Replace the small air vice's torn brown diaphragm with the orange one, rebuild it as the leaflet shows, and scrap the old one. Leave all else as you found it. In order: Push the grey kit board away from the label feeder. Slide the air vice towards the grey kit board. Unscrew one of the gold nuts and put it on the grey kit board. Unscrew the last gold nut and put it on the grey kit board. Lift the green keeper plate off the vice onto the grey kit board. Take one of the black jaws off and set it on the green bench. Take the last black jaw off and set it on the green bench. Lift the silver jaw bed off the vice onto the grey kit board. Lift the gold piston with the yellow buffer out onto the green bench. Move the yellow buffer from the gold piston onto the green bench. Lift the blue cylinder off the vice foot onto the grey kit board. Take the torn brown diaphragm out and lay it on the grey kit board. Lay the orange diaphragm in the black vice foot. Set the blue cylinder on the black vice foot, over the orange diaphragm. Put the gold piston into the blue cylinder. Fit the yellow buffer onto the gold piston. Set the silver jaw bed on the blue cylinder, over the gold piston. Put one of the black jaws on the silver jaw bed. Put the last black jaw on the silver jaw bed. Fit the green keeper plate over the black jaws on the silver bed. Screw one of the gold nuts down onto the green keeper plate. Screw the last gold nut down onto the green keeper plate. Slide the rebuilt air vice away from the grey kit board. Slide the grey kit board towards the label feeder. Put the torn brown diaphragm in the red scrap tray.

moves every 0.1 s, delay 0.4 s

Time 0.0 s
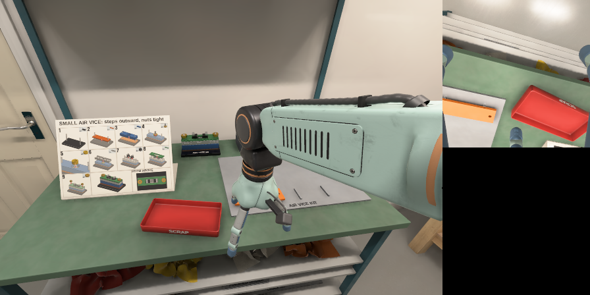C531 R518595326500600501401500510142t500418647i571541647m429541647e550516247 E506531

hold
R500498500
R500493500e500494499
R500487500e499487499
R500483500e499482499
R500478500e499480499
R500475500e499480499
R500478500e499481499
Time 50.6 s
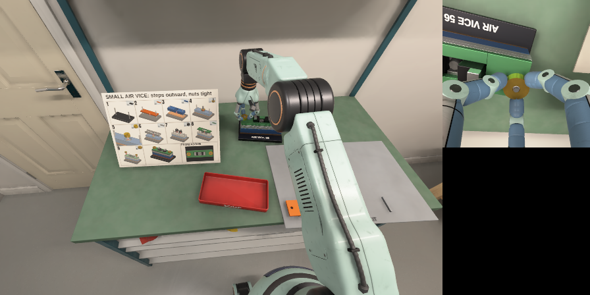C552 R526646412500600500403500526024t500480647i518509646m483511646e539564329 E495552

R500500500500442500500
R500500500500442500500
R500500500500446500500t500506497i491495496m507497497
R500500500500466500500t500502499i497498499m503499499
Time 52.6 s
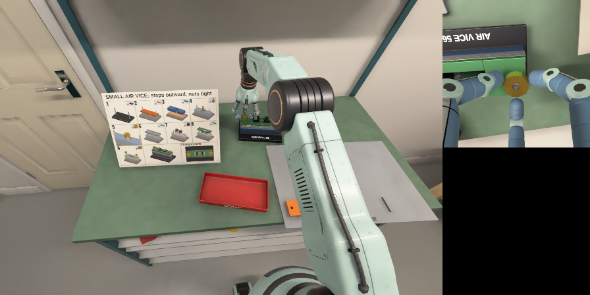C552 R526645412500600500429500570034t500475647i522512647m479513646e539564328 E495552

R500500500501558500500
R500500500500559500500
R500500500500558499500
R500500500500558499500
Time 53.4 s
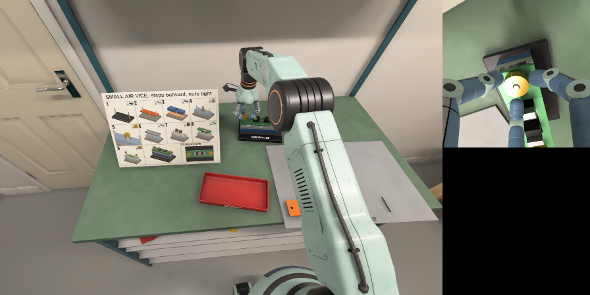C552 R526645412500600500584500554034t500475647i522512647m479513646e539564328 E495552

R500502500501559499500t500505500i495498500m504497500
R500502500501559499500
R500501500500554499500t500505500
R500501500500534500500t500501500i499499500m501499500
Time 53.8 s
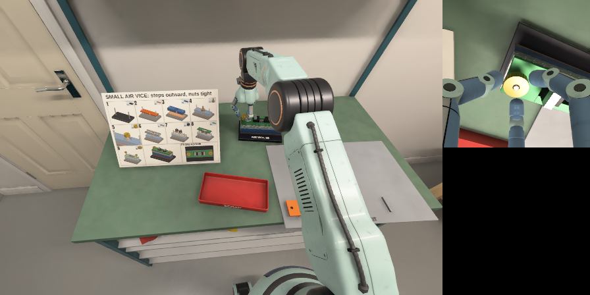C552 R526646412500600500595500468034t500475647i522512647m479513646e539564329 E495552

Rt500504498i495497497m504497498
R500500500500502500500t500507497i491495496m509495496
Rt500508496i488494494m511493494
Ri489495495
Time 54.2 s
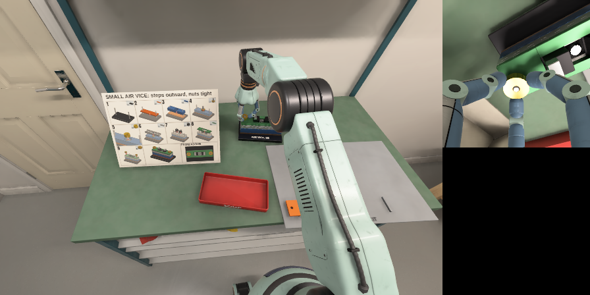C552 R526646412500600500541500409027t500479647i519511647m481511647e539564329 E495552

R500500500500495500500
R500499500500475500500m509494495
R500499500500453500500
R500499500500443501500i491495496m509496496
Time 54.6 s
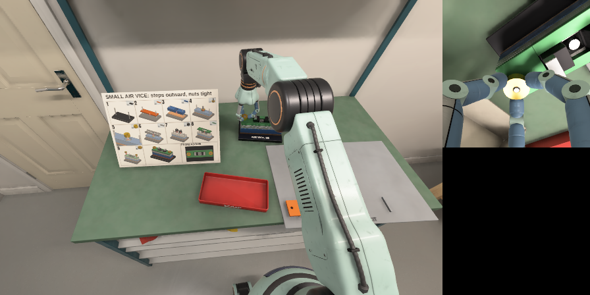C552 R526646412500600500537500407024t500480646i518510646m483511646e539564329 E495552

R500499500500442501500i491494495m511495495
R500499500500442500500
R500499500500442500500
R500499500499441501500i491494496
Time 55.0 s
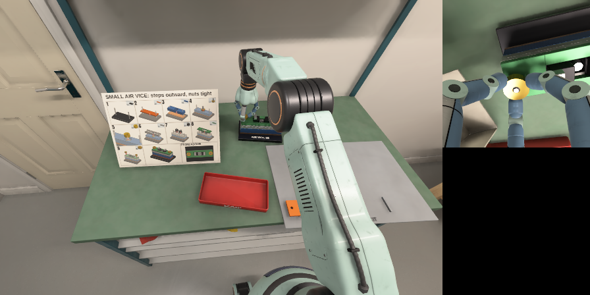C552 R526646412500600500576500435024t500480646i517511646m482510646e539564328 E495552

R500499500499441501500
R500499500500442501500
R500499500500442501500
R500499500500441500500
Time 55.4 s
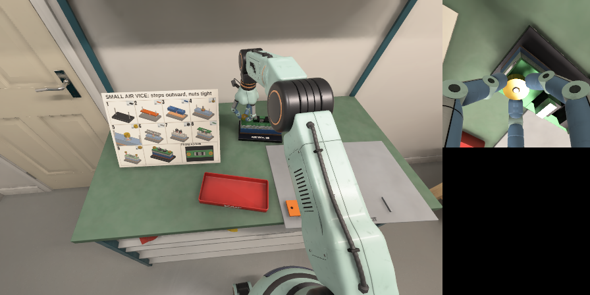C552 R526646412500600500598500519024t500480646i517510646m482510646e539564328 E495552

R500500500500441500500
R501500500500442501500
R501499500499442501500t500508497i492494496m511497496
R500499500499442500500
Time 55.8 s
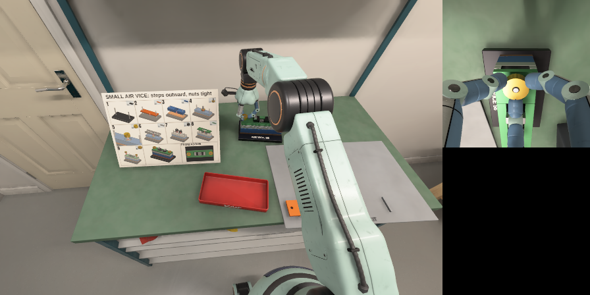C552 R526646412500600500547500588024t500480646i517510646m482510646e539564329 E495552

R500500500500441500500
R500499500500441501500
R500499500500442501500
R500500500500441500500
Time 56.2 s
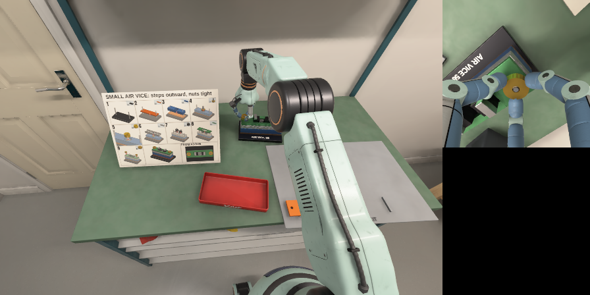C552 R526646412500600500461500592024t500480646i517510646m482510646e539564329 E495552

R500500500500441500500
R500499500500441500500
R500499500500442500500i490495495m509495496
R500500500500441500500
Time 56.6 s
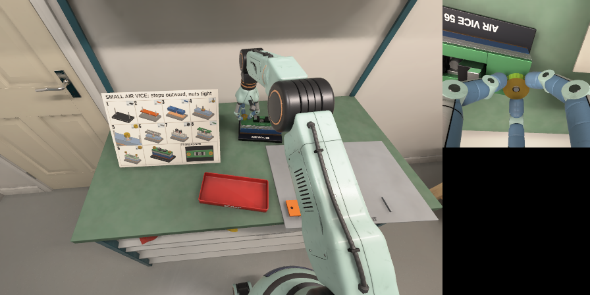C552 R526646412500600500404500526024t500480646i518509646m483510646e539564328 E495552

R500500500499441501500
R500499500499442501500
R500499500500446500500t500506498i493496497m508497497
R500499500501467500500t500502499i498498499m503499499
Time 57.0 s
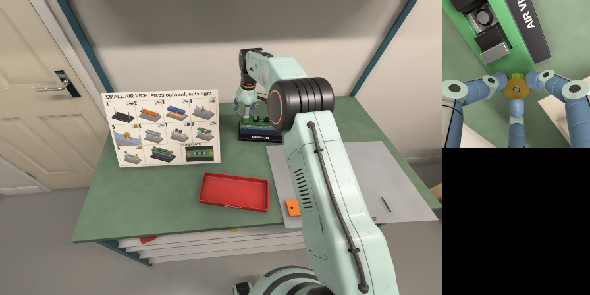C552 R526646412500600500419500441024t500480646i518510646m483510646e539564328 E495552

R500500500500493500500t500499500i501500500m499501500
R500499500500523500500t500497500i503501500m497502500
R500499500500546500500t500497500
R500498500500556500500
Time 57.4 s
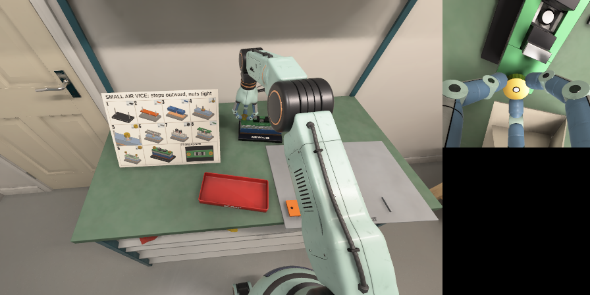C552 R526646412500600500488500401025t500480646i517510646m482510646e539564328 E495552

R500499500500559499500i501501500
R500499500500559499500t500499500i501501500
R499499500500558499500t500499500m499500500
R500499500500558500500i501501500
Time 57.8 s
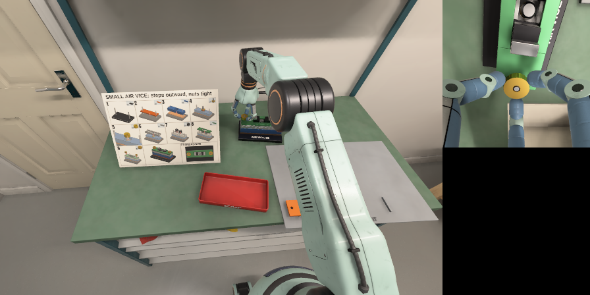C552 R526646412500600500447500415031t500477646i520511646m479512646e539564328 E495552

R500500500500559500500t500499500
R500500500500558499500
R500500500500558499500
R500500500500559500500
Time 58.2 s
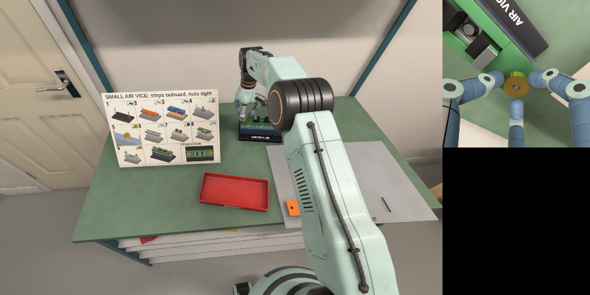C552 R526645412500600500401500488033t500475646i521512646m479512646e539564328 E495552

R500500500500559500500
R500500500500558499500
R500500500500558499500
R500501500501559499500
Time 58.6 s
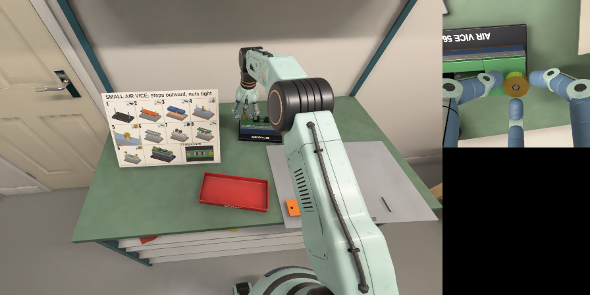C552 R526645412500600500429500571034t500475646i522513646m478512646e539564328 E495552

R500501500501559499500
R500500500500558500500
R500500500500558500500
R501500500500558500500
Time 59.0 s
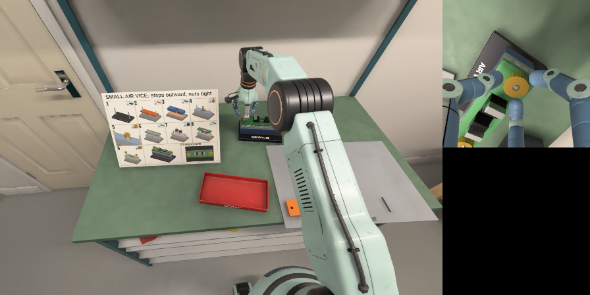C552 R526645412500600500511500599034t500475646i522513646m478512646e539564328 E495552

R500500500501559499500
R500501500501559499500
R500502500500559500500
R500502500500559500500
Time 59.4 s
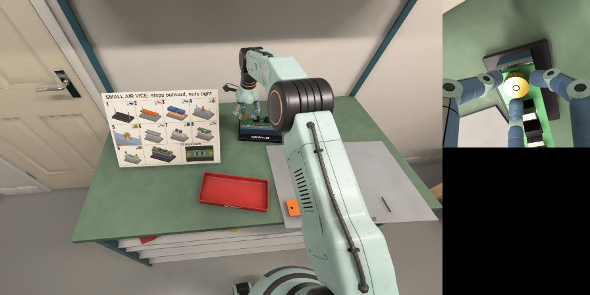C552 R526645412500600500584500554034t500475646i522513646m478512646e539564328 E495552

R500502500500558499500t500504500i496498500m504498500
R500502500500558499500
R500502500500555499500t500504500i496498500m504498500
R500501500500534500500t500504500i496498500m500500501
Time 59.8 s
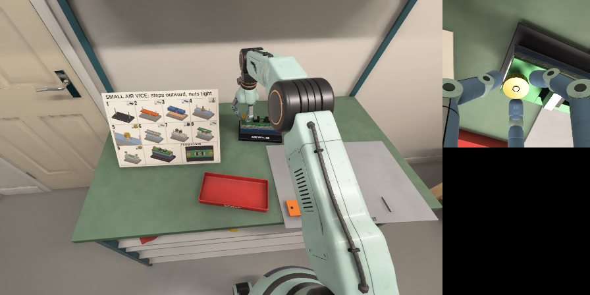C552 R526646412500600500595500467034t500475646i522513646m478512646e539564329 E495552

R500501500500512500500t500501500i500501500m501499500
Rt500503499i495498498m505497498
Rt500506497i492496496m510494495
R500500500500498500500t500508496i489495495m512493494
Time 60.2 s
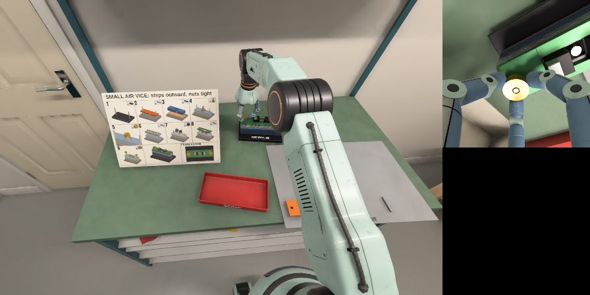C552 R526647412500600500541500409027t500478647i519510646m481511647e539565329 E495552

R500499500500492500500t500505498i493497497m507495497
R500499500500484500500
R500498500500475501500
R500498500500466501500m508497496
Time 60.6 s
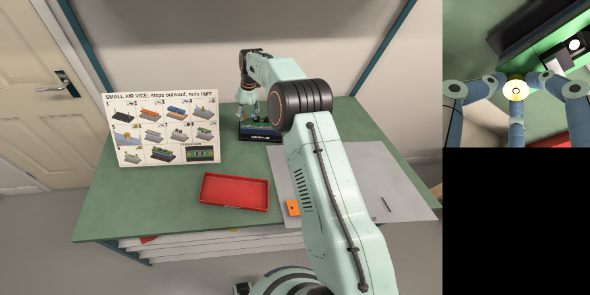C552 R526647412500600500537500407025t500480646i518509646m482511646e539565329 E495552

R500498500500456501500
R499498500500449501500t500506497i492495496m510496495
R500498500500447500500t500507497i491495496m511495495
R500498500500446500500i490494496m512495495
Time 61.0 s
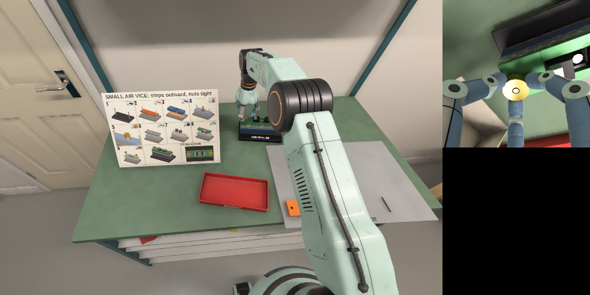C552 R526647412500600500563500422025t500479646i517510646m481510647e539565329 E495552

R500498500500445501500t500507497
R500498500500445501500
R500498499500445501500i491494495
R500498499500446501500
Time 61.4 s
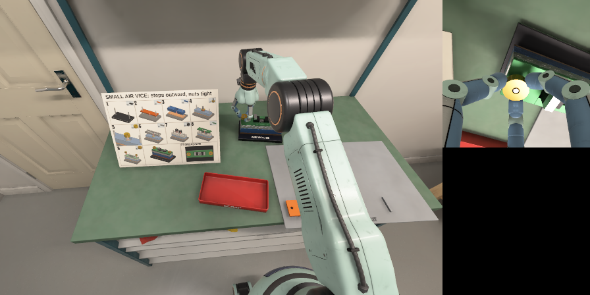C552 R526646412501600500599499488025t500480646i517510646m482510646e539565329 E495552

R500498500500446500500
R500498500500445500500
R500498500499446500500
R501498500499445500500
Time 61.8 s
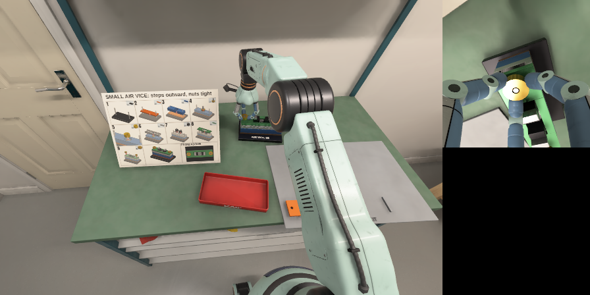C552 R526646412500600500575500566024t500480646i517510646m482510646e539564328 E495552

R501498500500445501500
R500498500500446501500
R500498500500446500500
R500498500500446500500
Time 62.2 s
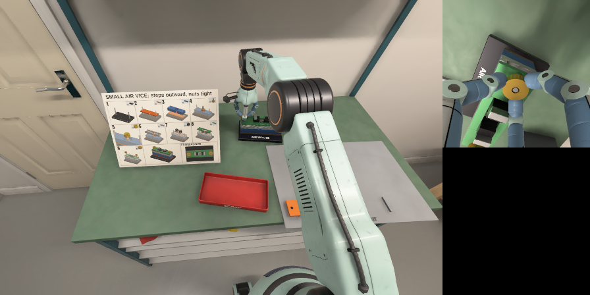C552 R526646412501600500502500600024t500479646i517509646m482510646e539564328 E495552

R500498500499446500500
R501498500499446500500
R501498500500445501500
R500499500500446501500
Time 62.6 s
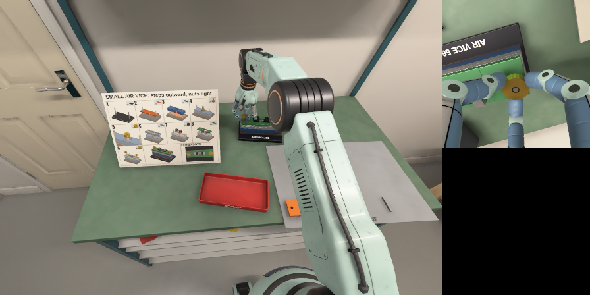C552 R526646412500600500428500569024t500479646i518509646m483510646e539564328 E495552

R500501500500446500500
R500501500500445500500
R500500500500445500500
R500500500500446501500i489496495m510494495
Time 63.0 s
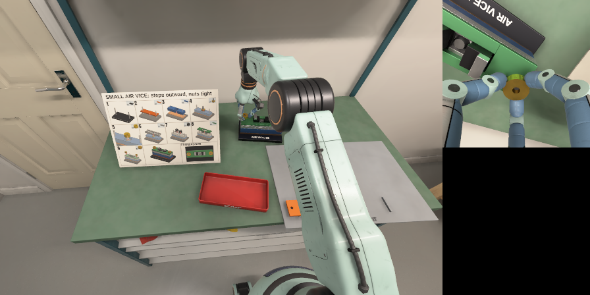C552 R526646412500600500400500493024t500480646i518509646m483511646e539564329 E495552

R500500500500446501500
R500500500500450500500
R500499500500469500500
R500499500500489500500
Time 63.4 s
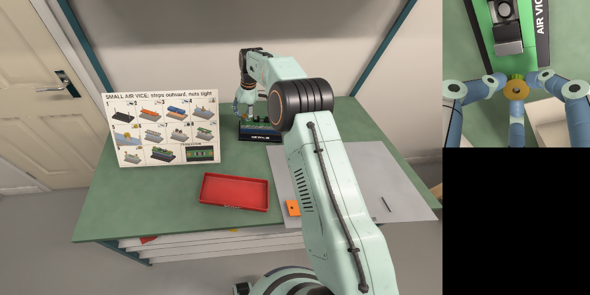C552 R526646412500600500439500421024t500480646i518509646m483511646e539564329 E495552

Rt500506498i491497497m509495496
R500500500t500505498i493498497m507496497
R500499500
R500492500i493497497
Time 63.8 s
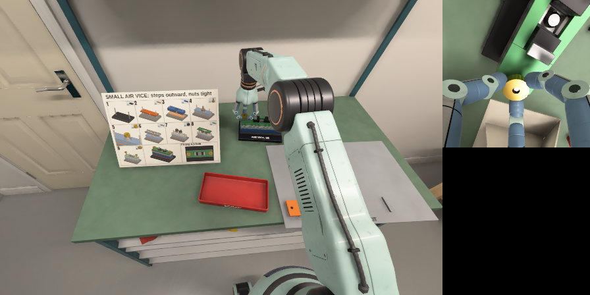C552 R526646412500600500492500400024t500480646i517509646m483510646e539564328 E495552

R500485500
R500482500
R500482499500502500500
R504483497500512500500
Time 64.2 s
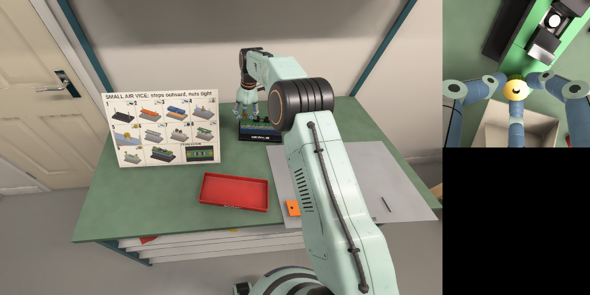C552 R526645412500600500493500400025t500480646i517510646m482510647e539564328 E495552

R508483493500525500500
R513488488500539500500i491496496m510495495
R516495485499549500500t500507498i490495496m511495495
R517500484499554499500t500507497i490495495
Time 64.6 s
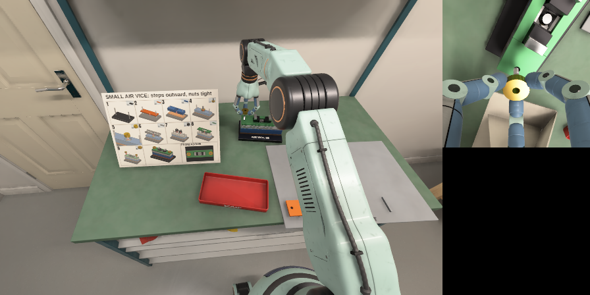C552 R526638412500600501489501401025t500480646i518510646m482510647e539561327 E495552

R517503485500556499500
R517505484500555499500m511494495
R518506484500555500500
R518507484500555500500
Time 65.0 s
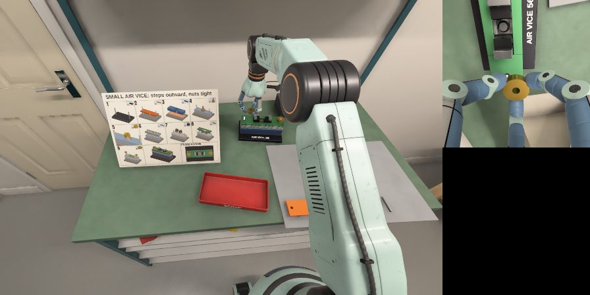C552 R532634406500600500432500427024t500480646i517510646m483510646e542552323 E495552

R517509484500555499500
R517510484499555499500
R517510484500555500500
R517512484500555500500
